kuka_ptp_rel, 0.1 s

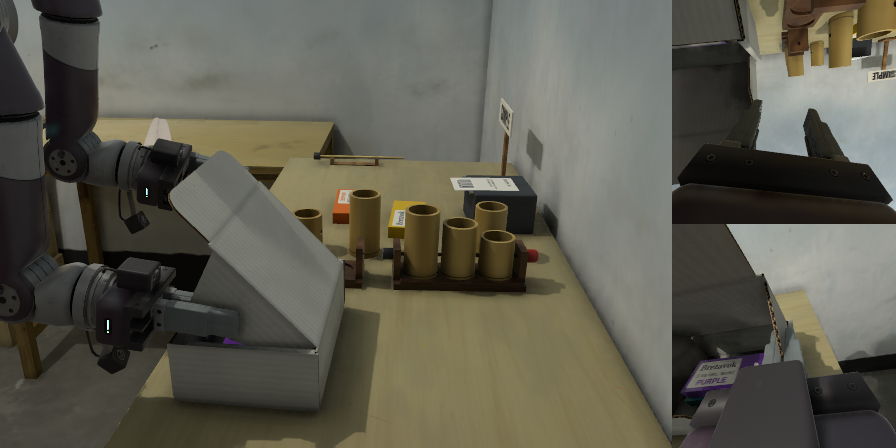R joints -24 36 84 64 23 -86 2, 491 -89 901, 99 2 -13, 2 -100 0, 6. L joints -18 9 91 91 24 -86 -13, 431 162 960, 97 10 -22, -4 96 29, 56. Torso joints 762. Base. Camera 673 -642 1232, -12 92 -37, 99 12 0

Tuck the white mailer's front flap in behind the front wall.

R: GRIP(0.1)
L: PTP_REL {A1 -0.69, A2 -3.96, A3 -6.39, A4 5.88, A5 3.44, A6 6.45, A7 -9.44}
